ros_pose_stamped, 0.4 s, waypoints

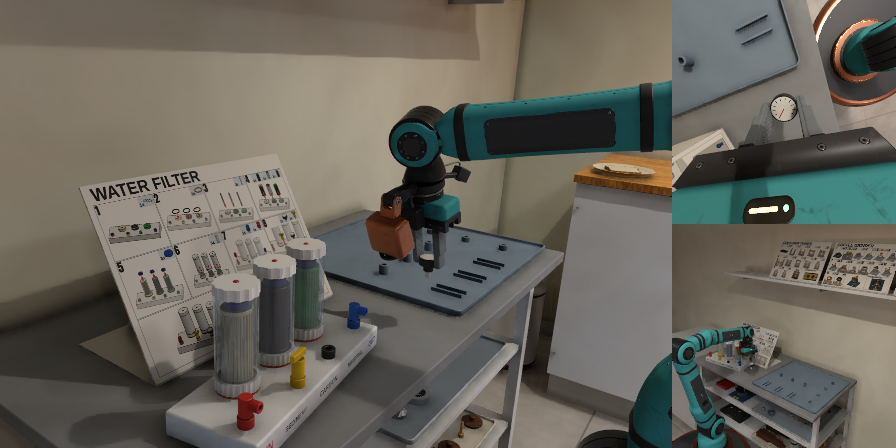R 419 0 120, -4 -24 -97, -99 16 0, 34. Camera 10 891 461, 54 -79 -28, -82 -57 4
pose: {position: {x: 0.4195, y: 0.0001, z: 0.1205}, orientation: {x: 0.644, y: -0.755, z: 0.079, w: 0.093}}
gripper: {position: 0.0343}

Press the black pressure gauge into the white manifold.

pose: {position: {x: 0.4211, y: 0.0739, z: 0.1243}, orientation: {x: 0.891, y: -0.438, z: 0.109, w: 0.054}}
gripper: {position: 0.0258}
